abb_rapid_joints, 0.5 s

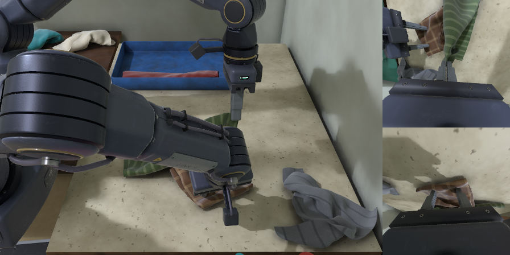R joints 26 54 28 93 -18 37 -92, 520 -128 22, 6 52 -85, -99 -8 -12, 50. L joints -16 60 17 60 -29 71 35, 572 -29 140, -2 -10 -100, 4 99 -10, 2. Torso joints 490. Base. Camera 398 -712 611, 9 80 -59, 99 -11 0
T_ROB_R: MoveAbsJ [26.4,53.7,28.3,92.8,-18.0,36.6,-91.6], vmax, fine, tool0;
T_ROB_R: g_MoveTo 50.0;
T_ROB_L: MoveAbsJ [-16.2,59.7,16.8,60.1,-28.8,71.2,35.4], vmax, fine, tool0;
T_ROB_L: g_MoveTo 2.4;
Set_torso [489.8];
Set_base [0.0,0.0,0.0];

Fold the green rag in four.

T_ROB_R: MoveAbsJ [26.4,53.8,28.2,92.8,-18.1,36.3,-91.6], vmax, fine, tool0;
T_ROB_L: MoveAbsJ [-16.3,60.3,16.4,60.1,-29.1,70.9,35.4], vmax, fine, tool0;
T_ROB_L: g_MoveTo 3.1;
